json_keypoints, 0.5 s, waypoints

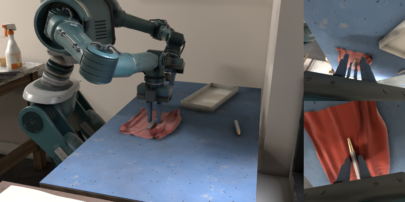R 344 -188 18, -1 0 -100, 98 -20 -1, 20. L 359 5 75, -12 -57 -81, 98 -19 -1, 30. Base. Camera 502 -1342 475, -13 94 -32, 99 15 1
{"right": {"points": [345.0, -188.3, 138.2, 324.6, -184.2, 18.3, 364.0, -192.1, 18.1]}, "left": {"points": [372.4, 74.0, 172.6, 382.9, 0.5, 75.1, 334.1, 9.9, 75.4]}, "base": [0.0, 0.0, 0.000]}

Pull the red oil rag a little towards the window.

{"right": {"points": [343.0, -227.1, 170.1, 322.3, -205.9, 51.4, 369.4, -215.6, 51.2]}, "left": {"points": [378.5, 54.9, 170.0, 389.2, -18.2, 72.1, 340.4, -8.8, 72.4]}, "base": [-0.2, 0.0, 0.000]}
